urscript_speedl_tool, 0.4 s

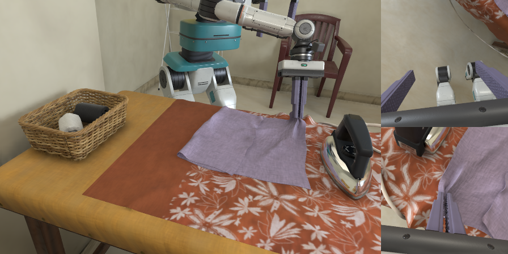R 357 365 775, 1 91 -41, -100 1 0, 5. L 330 171 1094, 0 100 0, -89 0 -45, 128. Camera 409, 2 48 88, 100 -4 0

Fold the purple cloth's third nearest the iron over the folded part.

speedl(in_tool([-0.009, 0.163, -0.099, -0.20, -0.19, 0.52]), a=5) # right
rq_move(255) # right
speedl(in_tool([0.000, 0.000, 0.000, 0.00, 0.00, 0.00]), a=5) # left
rq_move(0) # left
